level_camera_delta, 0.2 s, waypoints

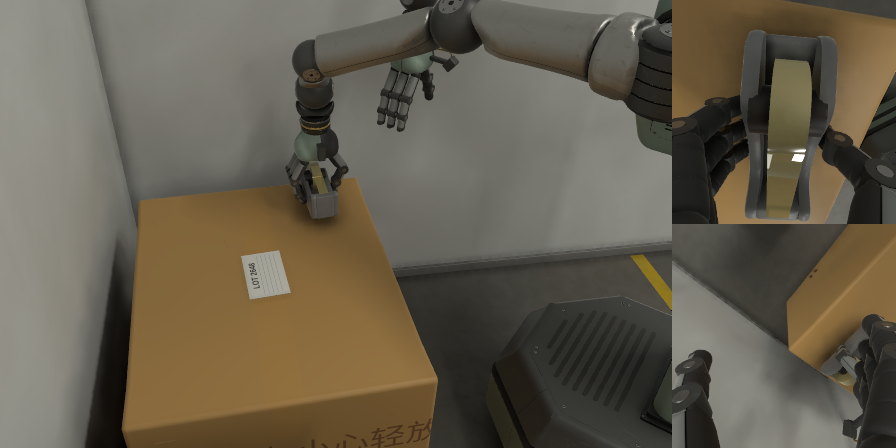R 153 623 1220, 0 100 0, -59 0 -80, 126, tips 0 -75 145, 23 74 147, 0 74 147, -23 74 147. L -39 797 1178, 1 100 0, 97 -1 25, 52, tips 0 35 145, 23 -35 147, 0 -35 147, -23 -35 147. Camera 1362, 0 60 80, 100 0 0

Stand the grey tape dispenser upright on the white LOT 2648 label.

R500500500500500500500 L500485501500500500485t500469490i500518497m500518497r500518497
